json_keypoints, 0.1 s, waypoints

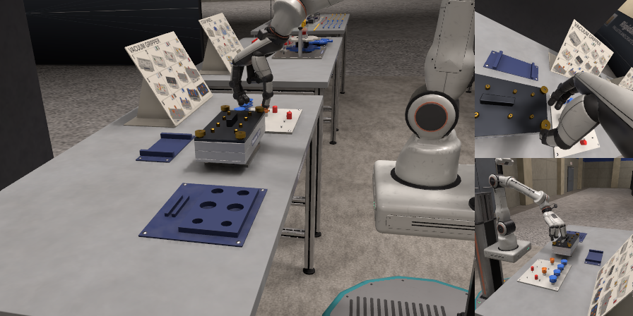R 537 -111 120, -2 -1 -100, 89 -46 -1, 60, tips 22 18 176, 34 98 178, 9 99 177, -14 57 94, -30 56 85. Base. Camera 252 1203 468, 23 -90 -37, -97 -23 -4
{"arm": {"points": [538.9, -110.7, 239.6, 501.8, -92.9, 120.0, 572.4, -129.9, 119.2], "thumb": [21.6, 17.7, 176.3], "index": [33.7, 98.3, 178.1], "middle": [8.8, 99.2, 177.2], "ring": [-14.1, 57.1, 93.9], "little": [-30.4, 55.8, 84.8]}, "base": [0.0, 0.0, 0.000]}

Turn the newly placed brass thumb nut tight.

{"arm": {"points": [534.5, -110.3, 239.8, 500.9, -103.1, 120.0, 566.6, -117.6, 119.6], "thumb": [21.6, 29.3, 176.6], "index": [33.3, 94.4, 177.6], "middle": [8.8, 95.5, 177.2], "ring": [-14.6, 57.1, 94.2], "little": [-29.4, 55.8, 84.8]}, "base": [0.3, -0.2, 0.000]}
